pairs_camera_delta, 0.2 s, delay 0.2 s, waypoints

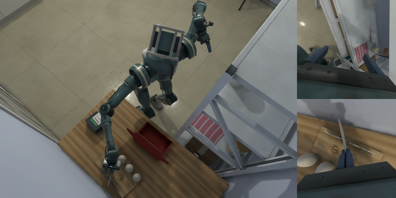R -247 488 1481, -13 73 68, -98 -20 3, 2. L 406 -372 1560, 39 61 69, 28 64 -72, 110. Base. Camera 1671, 7 -38 -92

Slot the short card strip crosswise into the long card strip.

R: position x=+0 y=+9 z=-1 rotation rx=-0.9 ry=+6.6 rz=+15.6 grip=-2 | L: position x=+0 y=+0 z=+1 | base forward=+0 left=+0 turn_left=+0.1
